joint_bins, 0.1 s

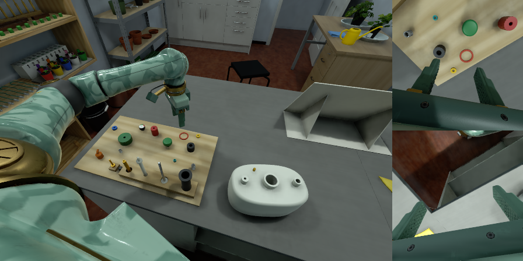R joints 87 78 -90 144 -132 104 -146, 305 -290 189, 0 0 -100, 0 100 0, 110. L joints 63 60 -55 100 114 -119 44, 480 364 167, 0 0 -100, 49 87 0, 57. Torso joints 313. Base. Head 35 47. Camera 141 46 598, 56 39 -74, 57 -82 0

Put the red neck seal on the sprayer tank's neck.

128 128 128 128 128 128 128 255 125 124 129 123 122 131 118 133 128 128 128 128 128 128
